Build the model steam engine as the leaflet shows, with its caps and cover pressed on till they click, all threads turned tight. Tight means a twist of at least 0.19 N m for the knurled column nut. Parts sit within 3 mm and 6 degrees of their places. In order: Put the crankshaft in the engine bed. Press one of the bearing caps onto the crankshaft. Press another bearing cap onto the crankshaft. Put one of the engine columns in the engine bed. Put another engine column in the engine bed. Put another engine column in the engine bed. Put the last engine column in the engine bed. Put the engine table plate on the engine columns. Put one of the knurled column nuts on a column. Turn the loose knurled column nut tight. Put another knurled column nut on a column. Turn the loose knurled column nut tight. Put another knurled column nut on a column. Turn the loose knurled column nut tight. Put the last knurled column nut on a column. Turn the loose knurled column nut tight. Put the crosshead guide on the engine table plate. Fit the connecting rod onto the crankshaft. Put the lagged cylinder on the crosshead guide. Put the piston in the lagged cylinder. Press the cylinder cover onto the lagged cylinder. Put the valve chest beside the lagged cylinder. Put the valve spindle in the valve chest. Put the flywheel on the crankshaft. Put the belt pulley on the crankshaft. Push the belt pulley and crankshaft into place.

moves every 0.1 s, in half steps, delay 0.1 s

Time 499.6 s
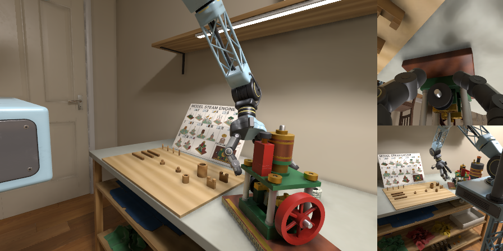C508 R548552387499585448600499496034t500470676i530625656m500527678r470625657e483407381

R492504460469466496500t500502500i500500501m500498500r500499500
R502504459480480497500t500503499m500497500r500500499
R505502466489492498500t500497502m500509504r500503498
R505500479496498499500
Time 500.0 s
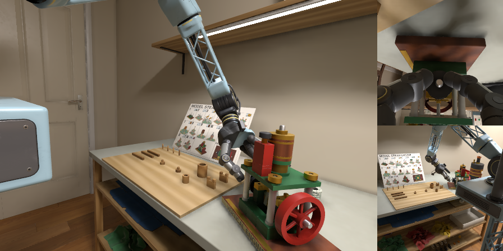C508 R545553379516572432597500523016t500478675i530623658m500517676r470623658e473411390

R502500493
hold
hold
R501500496t500502500m500499500
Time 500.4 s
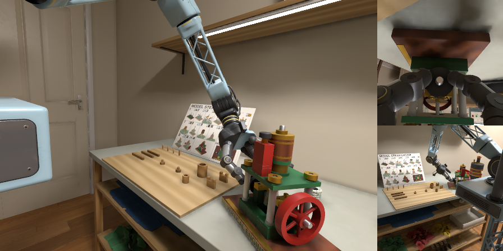C508 R546553377517571431597500524022t500476676i530624657m500521678r470625657e473411391

R502500493t500505500m500495500
R502500493
Rt500505500m500495500
Rt500505500m500495500
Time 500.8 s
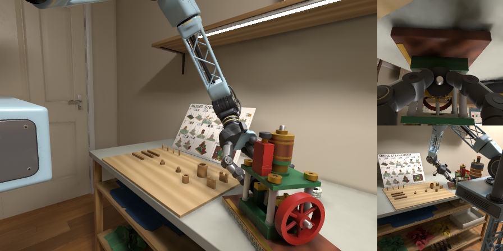C508 R546553376517571431597500524015t500479676i530624657m500518678r470624657e473411390

Rt500505500m500495500
Rt500505500m500495500
Rt500501500m500499500
Rt500504498i500498502m500493497r500499501
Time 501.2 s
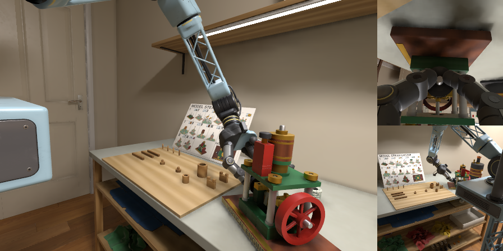C508 R546553375517571431597500524007t500484676i530624657m500514679r470624657e473411390

Rt500507496i500493506m500488494r500495504
Rt500509496m500484493r500491507
Ri500492506r500492506
R501498497502500493500t500509496i500492506r500492506
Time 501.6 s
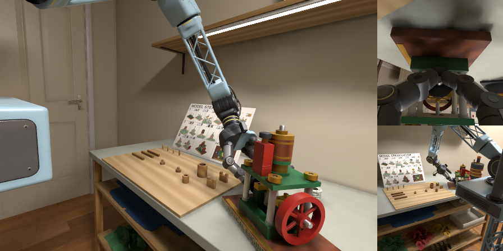C508 R546553376517571431597500524002t500486675i530619662m500511677r470619662e473411390

R501498497504500488500i500492506m500487494r500492505
R499498498505500483500t500510496i500492505m500486494r500492505
R501500497505500479500i500492505r500492505
R500500494505500477500t500505499i500492505m500493498r500492505
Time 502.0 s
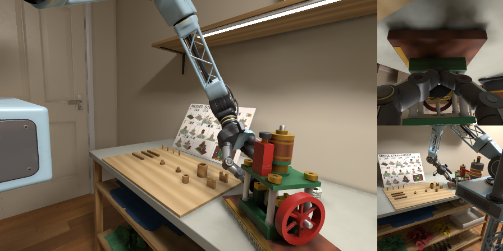C508 R546553376522571433597492524000t500487674i530610669m500507676r470609669e469410392

R502500493503500480500t500501500i500495503m500499500r500494503
R502500493502500487500i500501499r500501499
Ri500505496m500498499r500506496
Ri500507496r500508496
